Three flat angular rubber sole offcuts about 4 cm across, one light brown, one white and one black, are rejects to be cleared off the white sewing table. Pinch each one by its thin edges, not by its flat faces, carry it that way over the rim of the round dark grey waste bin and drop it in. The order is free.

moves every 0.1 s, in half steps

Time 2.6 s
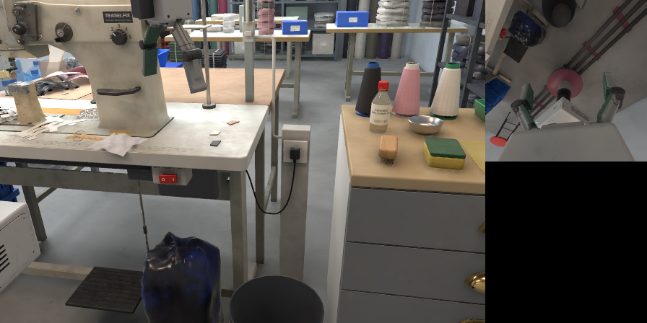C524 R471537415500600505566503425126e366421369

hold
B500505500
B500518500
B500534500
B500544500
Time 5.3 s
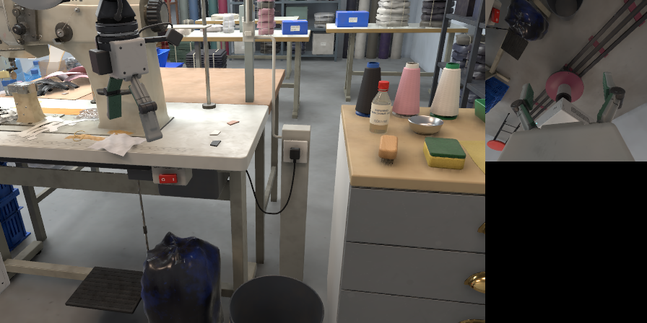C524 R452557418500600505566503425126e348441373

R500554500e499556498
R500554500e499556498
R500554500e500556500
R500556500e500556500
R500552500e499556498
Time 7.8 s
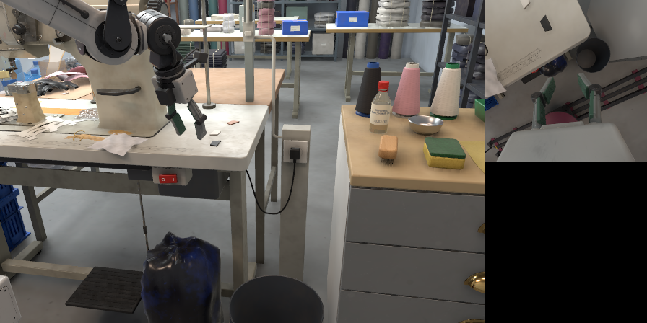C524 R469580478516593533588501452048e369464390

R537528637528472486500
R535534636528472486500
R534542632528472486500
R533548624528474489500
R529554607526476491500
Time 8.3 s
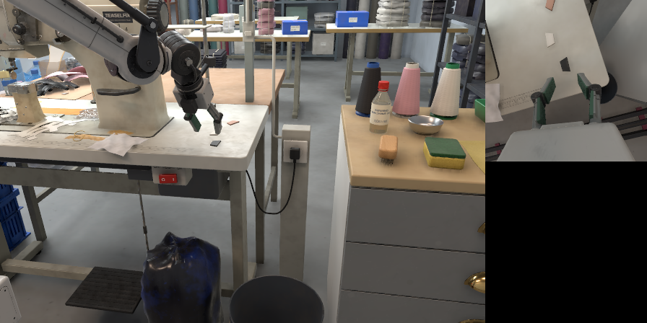C524 R475586502516585550595500468048e382471403

R522554587523480493500
R515548561517484496500
R510536539513488497500
R506522519
R502510509
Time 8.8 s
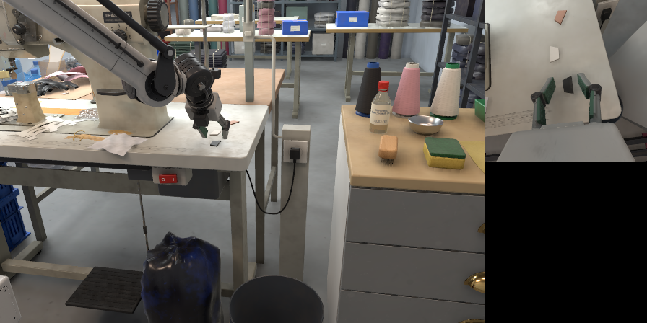C524 R479595514513578561598500479048e391479411

hold
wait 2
R500502500
R500506500
R500510500
R502512499
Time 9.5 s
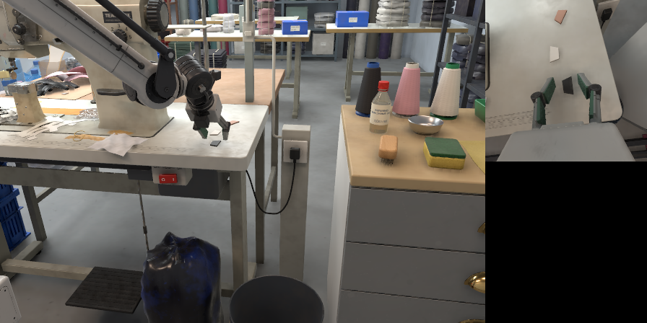C524 R479596515513578562598500479048e392479411

R503512500
R503512500500502500500
R501512502
R500514500
R500514500
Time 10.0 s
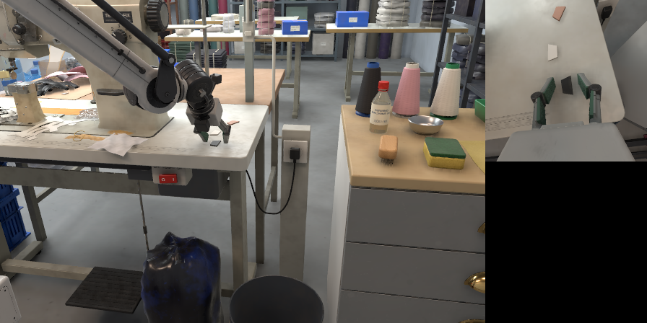C524 R479599515513578561598500478048e393480412

R500516500
R500500500
hold
hold
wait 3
R502502499
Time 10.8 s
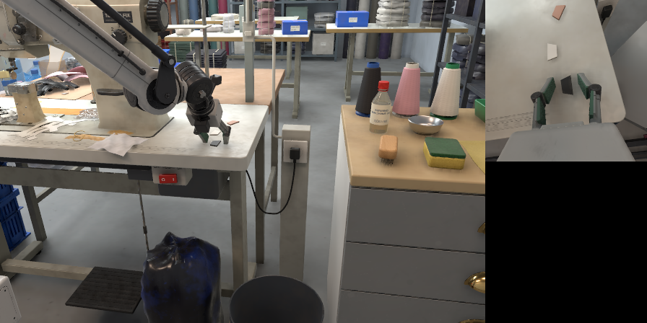C524 R479599515514578561598500478048e393480412

R502504499500500500490
R502504499500500500490
R500504500500500500490
R500504500500500500461
hold
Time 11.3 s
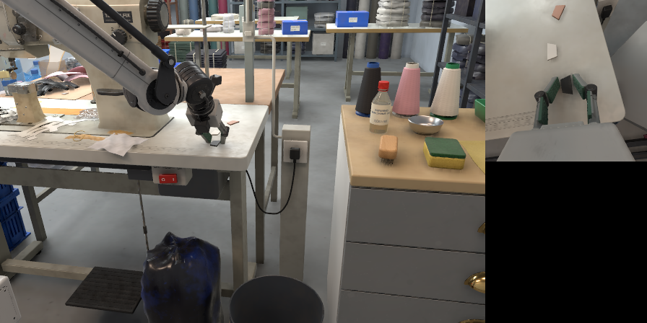C524 R479599514514578562598500478024e393480412

R501504502
hold
hold
R501502502
R501492502
R501478502
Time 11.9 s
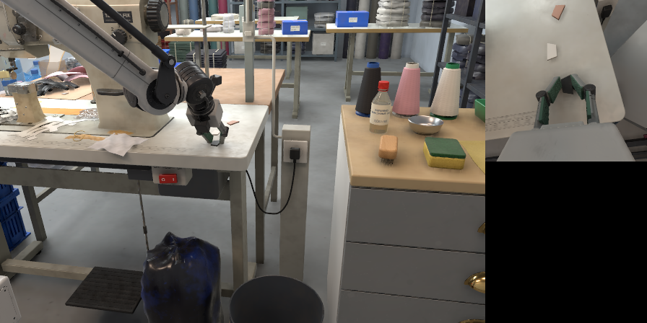C524 R479599514514578562598500478022e393480412

R498458501
R498446501
R500448500
R500456500
R500472500
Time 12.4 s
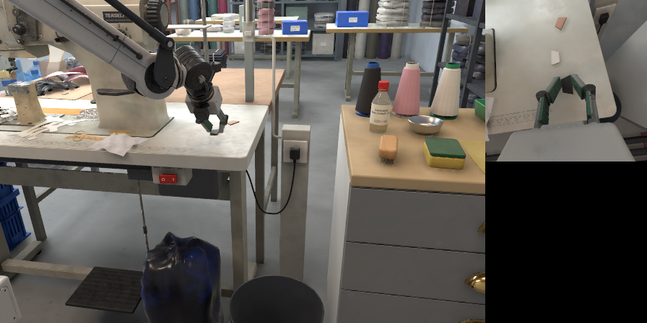C524 R479591515514578561598500478022e390477409

hold
hold
hold
hold
R516498491
R537496481
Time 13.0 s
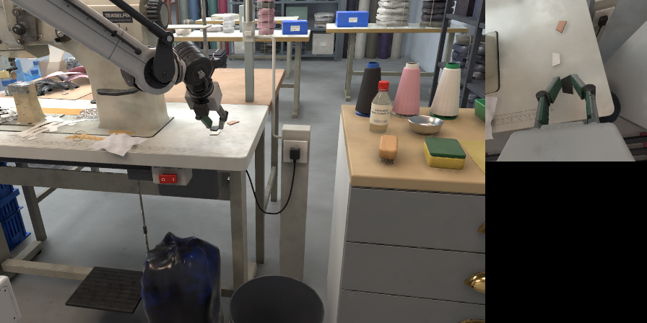C524 R479588515514578562598500478022e389477408

R571494465500502500500
R597496453
R615500443500504500500
R625508437
R627522433500506500500
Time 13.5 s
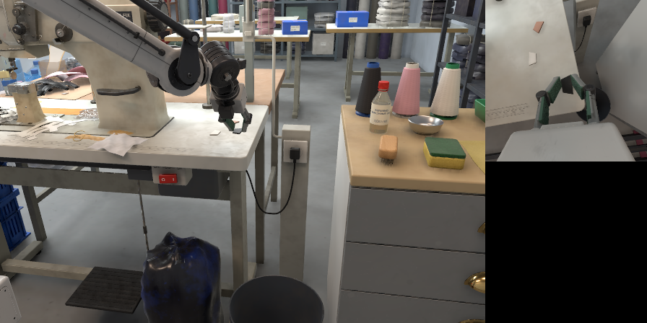C524 R498588505514578561597500477022e397480407

R623536431500508500500
R613558432499510498500
R600578432499510498500
R581600438499510498500
R564614442500510500500
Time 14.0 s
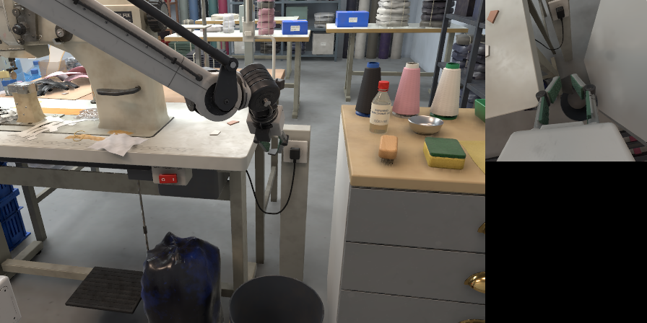C524 R518598493518578560596500472022e412490405

R542626448500510500500
R529634451500510500500
R515638456500508500500
R509642458497508500500
R503642461497506500500
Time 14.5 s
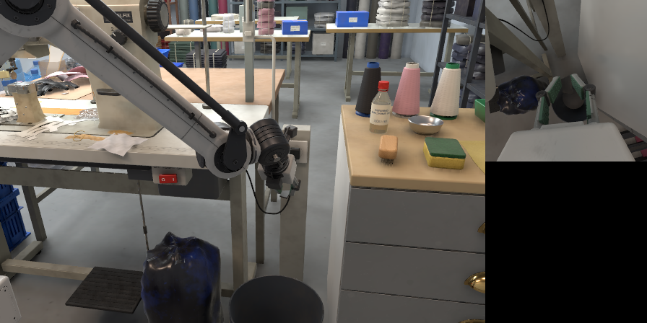C524 R526626482522577560594500465022e424503406

R498642464497506500500
R495642467498506501500
R492644467
R494644468498504501500
R494644468500504500500
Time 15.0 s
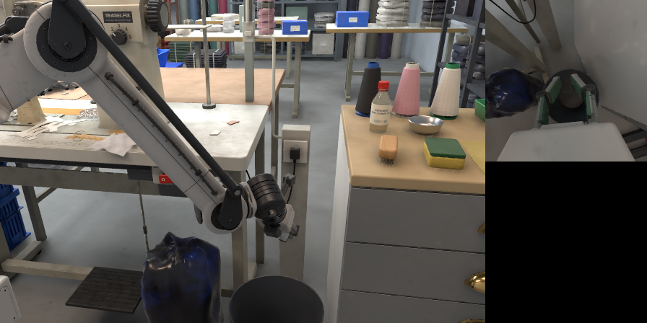C524 R525655475524577559592500462022e435520408

R494644471
R492642475500504500500
R493632480
R494618484
R495592488
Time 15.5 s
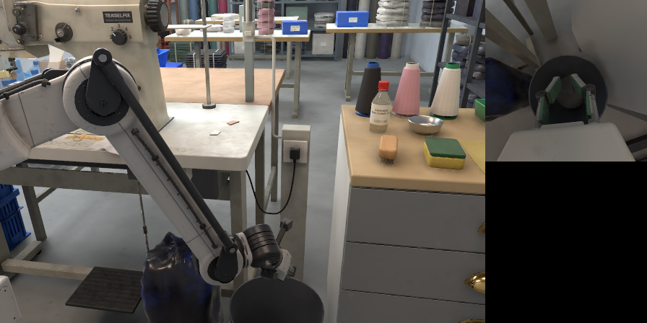C524 R524683470526577558592500460022e444542409

R496566493498500501526
R496538495
hold
hold
hold
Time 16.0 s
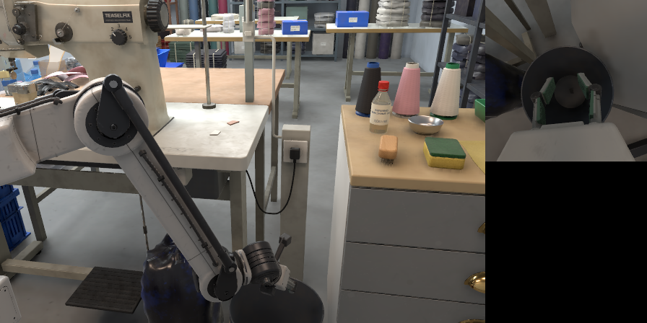C524 R523692469526577558592500460048e445549410

hold
hold
hold
R502480506
R506456513
R509420526
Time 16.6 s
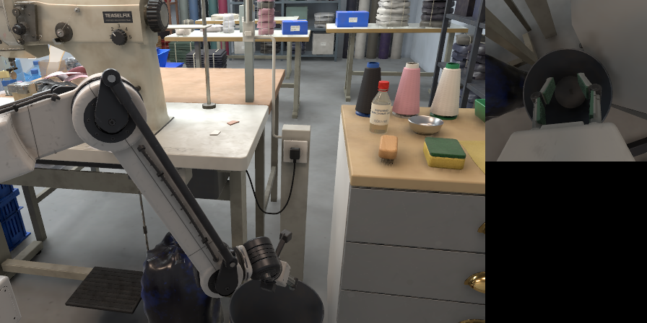C524 R524688470525577558592500460048e445547410

R512394535
R513374542500498500500
R515364545
R515358548
R515358548502498499500
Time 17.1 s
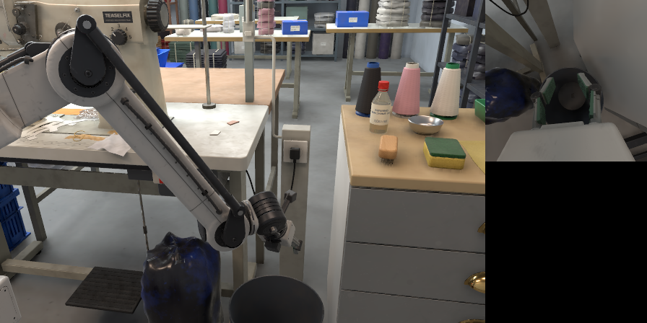C524 R527662479525578558592500461048e438529411

R513358549
R511358549502498499500
R509358550502498499500
R508358552502498499500
R505358554502496499500
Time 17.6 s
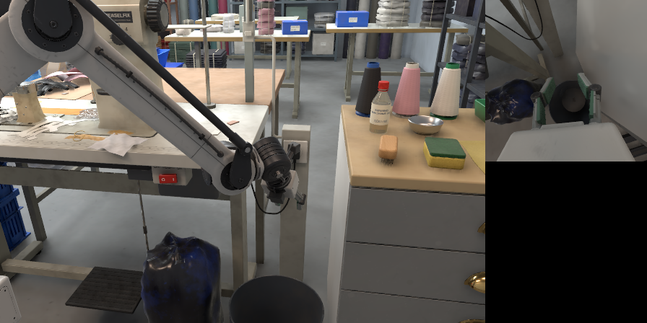C524 R529634489524578558593500462048e428512411

R502360557
R494360558503496500500
R487364561503496500500
R474368568
R459376572502496499500
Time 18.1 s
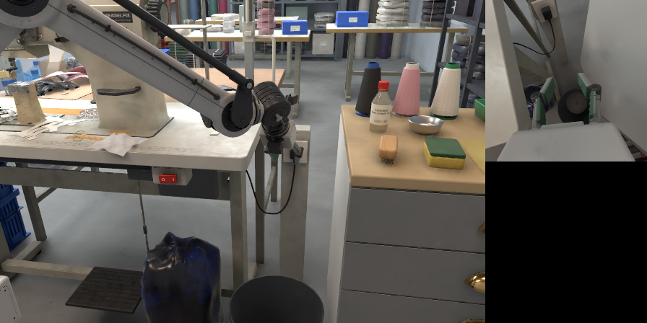C524 R527606501522578559594500465048e418499411

R442386577502496499500
R425400578502494499500
R408416580
R396432582502496499500
R385450581503496500500
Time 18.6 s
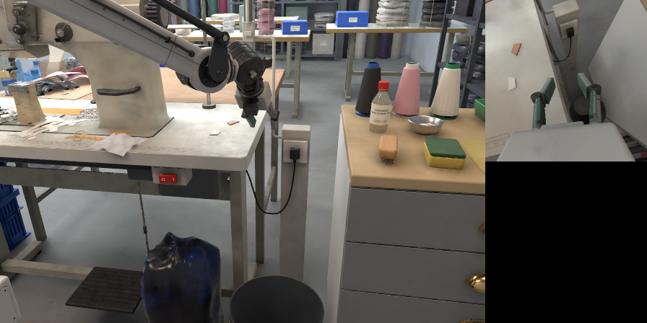C524 R510588517521577560595500468048e405489413

R378468579503496500500
R374488577
R374504574
R384522568500498500500
R402534558
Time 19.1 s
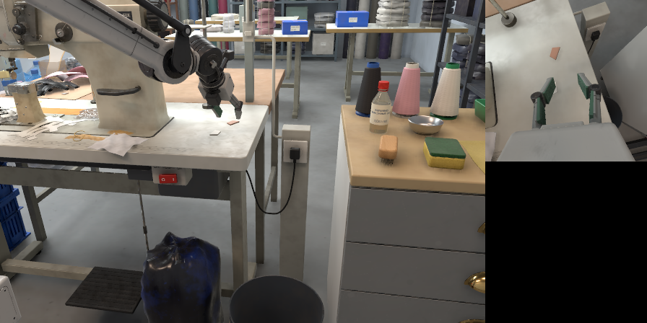C524 R486587532520577561595500469048e393483417

R427538541
R450534528
R473524515
hold
hold
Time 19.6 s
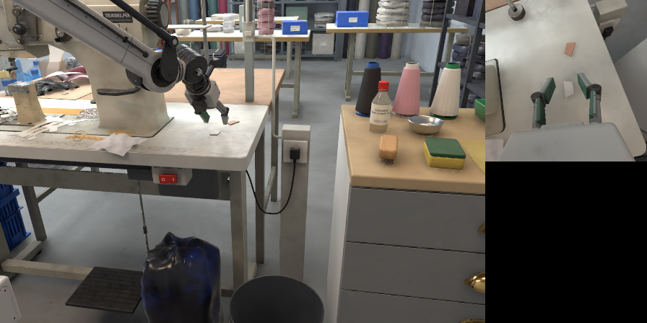C524 R478592537520577561595500469048e391484421

hold
hold
R499508496500498500500
R496518493
R498530491
R498538494
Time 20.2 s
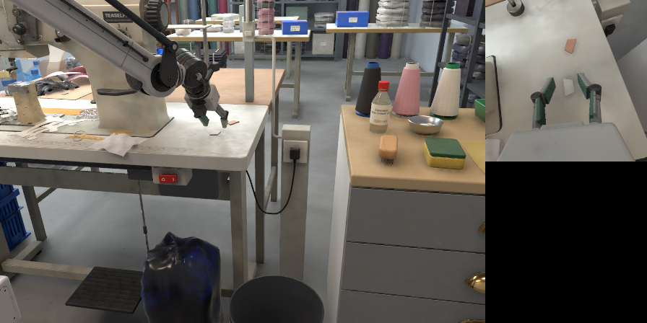C524 R477595536519577561595500470048e391484421

R500536497
R499528498
R499516498
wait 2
R500504500500500500490
R500504500500500500490
